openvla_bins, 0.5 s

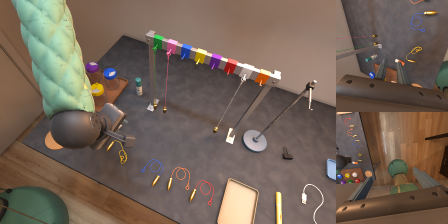R -306 152 56, -5 54 84, -29 79 -54, 110. L -142 44 576, 16 8 98, -58 81 3, 26. Camera 714, 5 -54 -84

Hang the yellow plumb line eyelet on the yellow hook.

128 128 128 128 128 128 255 120 151 148 104 127 197 59
